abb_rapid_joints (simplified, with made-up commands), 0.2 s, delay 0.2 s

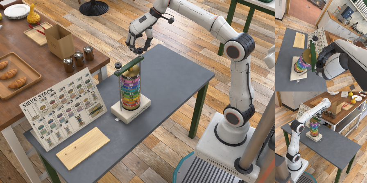R joints 12 10 75 6 92 -90, 627 8 415, 0 1 -100, 67 74 1, 30, tips 20 41 176, 34 93 178, 9 92 178, -14 61 79, -31 59 72. Torso joints 429. Base. Camera 7 1006 1303, 38 -59 -72, -84 -54 0
MoveAbsJ [12.3,9.6,75.5,5.8,91.5,-89.8], v10, fine, tool0;
g_MoveTo 29.7;
Set_thumb [19.9,41.4,176.5];
Set_index [33.9,92.5,177.9];
Set_middle [9.0,92.4,178.0];
Set_ring [-14.3,61.1,79.4];
Set_little [-31.3,59.0,72.1];
Set_torso [428.7];
Set_base [0.0,0.0,0.0];

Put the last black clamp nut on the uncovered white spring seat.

MoveAbsJ [12.3,9.5,75.6,5.9,91.3,-89.8], v10, fine, tool0;
g_MoveTo 41.2;
Set_thumb [20.3,35.3,176.5];
Set_index [33.9,98.6,178.0];
Set_middle [9.0,98.6,178.1];
Set_ring [-14.3,59.0,84.6];
Set_little [-30.9,56.9,76.8];
Set_base [0.1,0.1,0.0];
